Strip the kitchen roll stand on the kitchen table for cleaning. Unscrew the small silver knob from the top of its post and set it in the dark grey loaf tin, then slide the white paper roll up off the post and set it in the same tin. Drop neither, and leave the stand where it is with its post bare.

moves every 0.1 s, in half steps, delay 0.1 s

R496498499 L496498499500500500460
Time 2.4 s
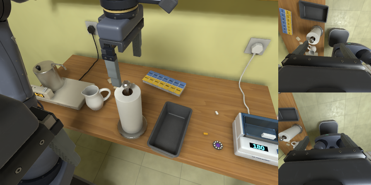C547 R470549255500600500464500407110e406522224 L489561328500600500464500407110e414521341

L496504504500514500460
L493512513500536500460
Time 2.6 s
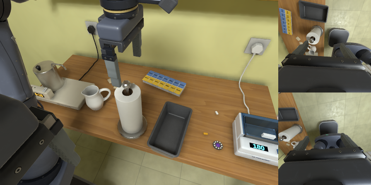C547 R470549255500600500464500407110e406523224 L489562329499600500457500410106e414521341

L490524526500562500500
L486536536501590499460
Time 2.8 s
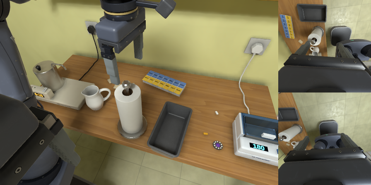C547 R470549255500600500464500407110e406523224 L488565333499600500434500425077e412521341

L486540542501606499468
L486540542500608500500
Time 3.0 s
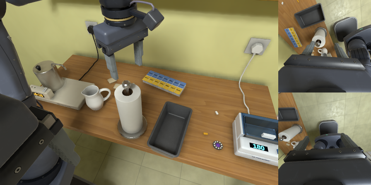C547 R470549255500600500464500407110e406522224 L486570337500600500410500457052e409521341

L485542543500610500500
L485542543501610499500
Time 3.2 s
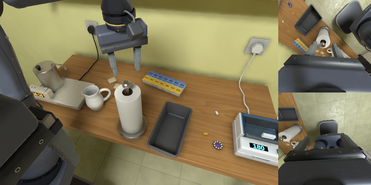C547 R470549255500600500464500407110e406523224 L485573341500600500401500486052e407521342

L486542542501612499500
L486542539500608500500
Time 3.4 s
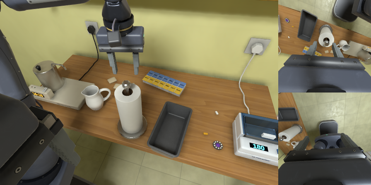C547 R470549255500600500464500407110e406523224 L484578346500600500404500529052e406521342

L487544537500606500500
L490546532501604499500
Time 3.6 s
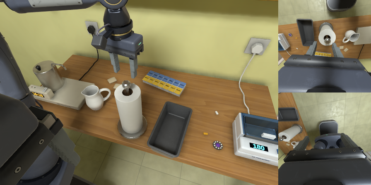C547 R470549255500600500464500407110e406523224 L483585351500600500429500571052e405521343

L491540522501588499500
L493528510500564500500
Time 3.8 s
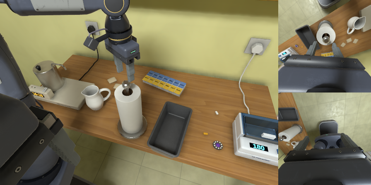C547 R470549255500600500464500407110e406523224 L482589353500600500454500589052e405522343

L496514502500534500500
L497506500501512499500
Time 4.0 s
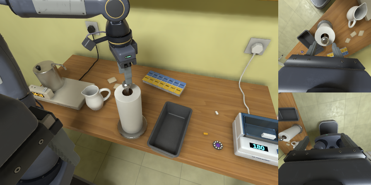C547 R470549255500600500464500407110e406522224 L482591353500600500463500593052e405522343

hold
L496498499500500500500
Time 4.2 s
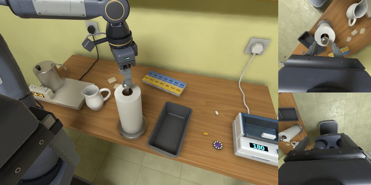C547 R470549255500600500464500407110e406522224 L482591353500600500463500593052e405522343

L497498497
hold
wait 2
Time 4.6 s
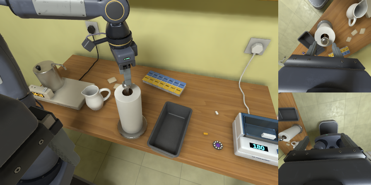C547 R470549255500600500464500407110e406522224 L482591353500600500463500593052e405522343

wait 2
L496496499
L494496497
hold
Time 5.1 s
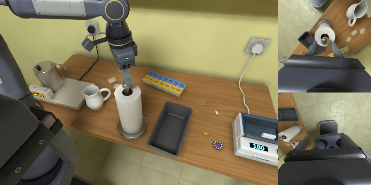C547 R470549255500600500464500407110e406522224 L482591353500600500463500593052e404522343

hold
L497500500
L497508500
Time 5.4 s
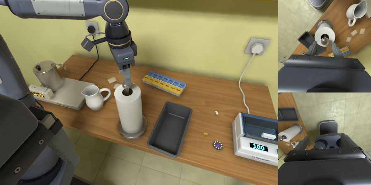C547 R470549255500600500464500407110e406523224 L482591353500600500463500593052e404522343

L497520500
L497534500
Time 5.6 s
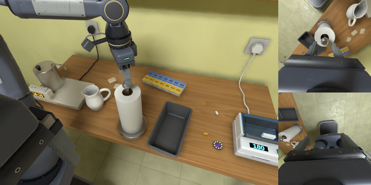C547 R470549255500600500464500407110e406523224 L482593353500600500463500593052e405522343

L497540500
L497532497
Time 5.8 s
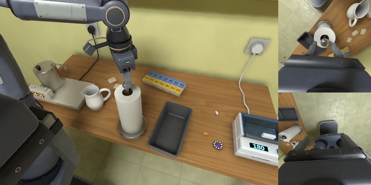C547 R470549255500600500464500407110e406523224 L482598354500600500463500593052e406521343

L497520497
L497508500
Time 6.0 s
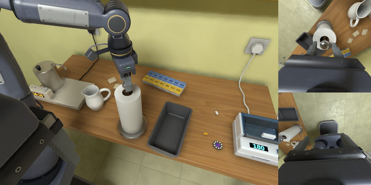C547 R470549255500600500464500407110e406522224 L482600353500600500463500593052e407521343

hold
L499498499
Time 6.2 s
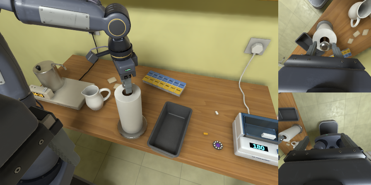C547 R470549255500600500464500407110e406522224 L482601354500600500463500593052e407521342

L497498497500500500474
hold
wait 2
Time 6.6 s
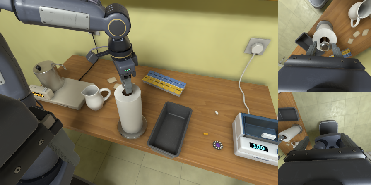C547 R470549255500600500464500407110e406522224 L482601353500600500463500593052e407521342

hold
hold
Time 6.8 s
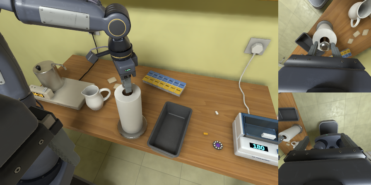C547 R470549255500600500464500407110e406522224 L482601354500600500463500593031e407521343

L499498499501500499493
hold
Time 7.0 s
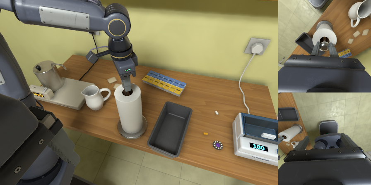C547 R470549255500600500464500407110e406522224 L482601353500600500463500593030e407521343

L499498499500498500500
L499500499500484500500
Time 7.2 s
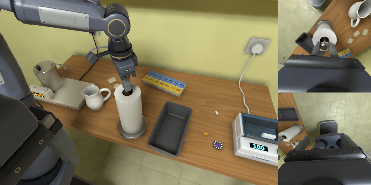C547 R470549255500600500464500407110e406523224 L482601353500600500463500593030e407521343

L497502500500464500500
L497502500500434500500
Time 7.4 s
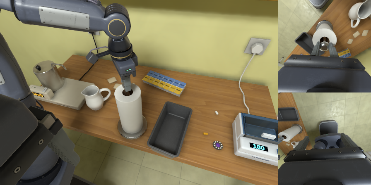C547 R470549255500600500464500407110e406522224 L482601353500600500456500590030e407521342

L497502500500406500500
L497500500500394500500
